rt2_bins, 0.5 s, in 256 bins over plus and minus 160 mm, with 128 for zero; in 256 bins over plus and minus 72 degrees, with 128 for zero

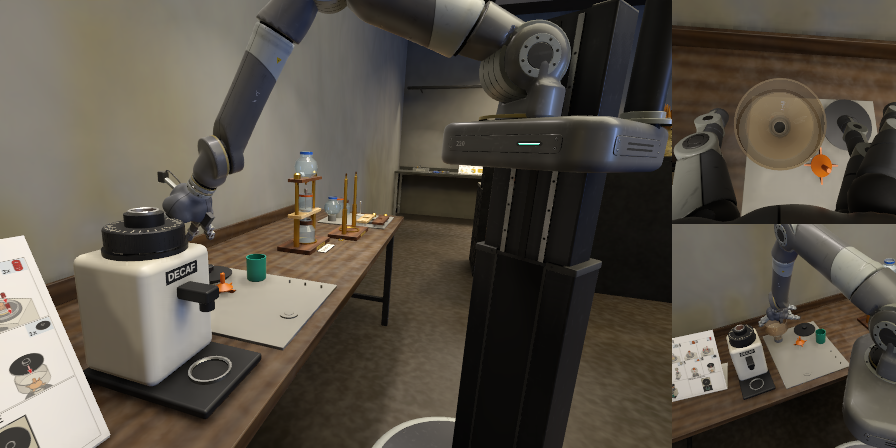R 612 -514 152, 37 -50 -78, -79 -61 2, 152, tips 0 -89 176, 30 125 157, 0 86 178, -30 125 157. Base. Camera 712 381 388, -54 -81 -21, -84 55 3

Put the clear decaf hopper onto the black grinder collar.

0 128 128 111 128 128 128 1 128 128 128 128 128 128 128 128 128 128 128 128 128 128 128
